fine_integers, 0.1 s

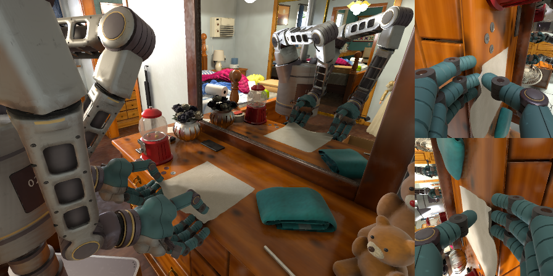R 676 -13 31, 61 64 -46, -33 -33 -89, 28, tips 0 -29 231, 37 27 235, 0 27 235, -37 27 235. L 490 174 31, 61 64 -47, 33 33 88, 0, tips 0 10 228, 37 -27 234, 0 -15 231, -37 -26 234. Camera 748 -547 562, -7 90 -42, 100 7 -1
67632,-1303,3114,-19297,7915,-4643,2767,0,-2880,23149,3685,2719,23467,0,2717,23477,-3685,2660,23486,48984,17425,3058,9095,22346,13512,0,0,961,22756,3685,-2657,23425,0,-1508,23110,-3685,-2632,23441

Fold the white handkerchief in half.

67645,-1314,3104,-19296,7917,-4642,1236,0,-1880,22949,3685,2700,23396,0,2017,23277,-3685,2619,23418,48985,17422,3053,9100,22347,13513,0,0,-77,22285,3685,-2698,23438,0,75,22365,-3685,-2672,23454
